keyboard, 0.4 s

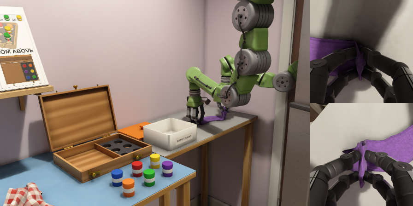R 380 407 1514, -4 100 0, -100 -4 -4, 1, tips 19 -7 147, 18 10 147, -18 7 147, -18 -9 147. L 207 456 1431, 4 100 4, -69 6 -72, 1, tips 19 4 146, 18 -12 146, -18 -10 146, -18 6 147. Base. Camera 473, -1 24 97, 100 3 0

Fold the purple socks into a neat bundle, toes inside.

R> a53 f16 s2 i1 q14 l2 x1 L> x1
